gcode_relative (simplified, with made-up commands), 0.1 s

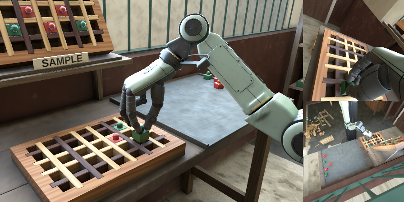R 270 361 86, -2 3 -100, -9 100 3, 6, tips 20 43 149, 31 68 150, 8 69 150, -14 51 68. Base. Camera -332 433 393, 92 -14 -37, -15 -99 3

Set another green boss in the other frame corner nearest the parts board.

G91 G1 X0.0 Y-0.2 Z-4.2 A-0.1 B0.1 C0.0 S0.0
